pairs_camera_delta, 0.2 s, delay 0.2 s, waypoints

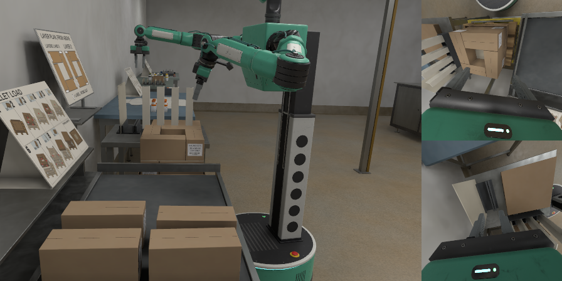R -442 -464 2101, -5 97 24, 100 5 3, 33. L -53 -204 1397, -30 78 55, -14 53 -84, 99. Base. Camera 1267, 4 -97 -26

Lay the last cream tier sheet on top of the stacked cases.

R: position x=+0 y=-1 z=-2 rotation rx=+0.1 ry=-0.4 rz=+0.2 | L: position x=+0 y=+1 z=-1 rotation rx=+0.0 ry=+0.2 rz=+0.1 | base forward=+7 left=-35 turn_left=+3.8
